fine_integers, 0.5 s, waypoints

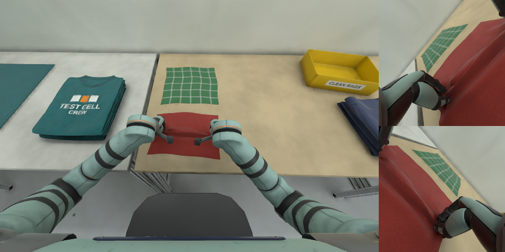R 404 -95 12, 0 0 -100, 100 -7 0, 0, tips 12 31 104, 17 40 105, 3 40 104. L 418 115 13, 0 0 -100, -100 7 0, 0, tips 13 -34 104, 18 -45 105, 3 -41 104. Base. Head 0 52. Camera 117 0 529, 54 0 -84, 0 -100 0
40353,-9509,1203,-22966,-21420,-53,0,1204,3134,10383,1740,4020,10473,281,3996,10392,41849,11462,1256,-21394,22958,47,0,1303,-3367,10403,1835,-4484,10479,281,-4079,10439,0,0,0,-12,9008

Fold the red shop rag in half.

40413,-9574,2605,-22976,-21424,-31,0,1667,6149,8759,1444,1934,9277,449,3105,9874,41911,11512,2635,-21395,22954,63,0,1714,-6439,8660,1579,-2533,9405,430,-3115,9889,1,25,2,-3,8979
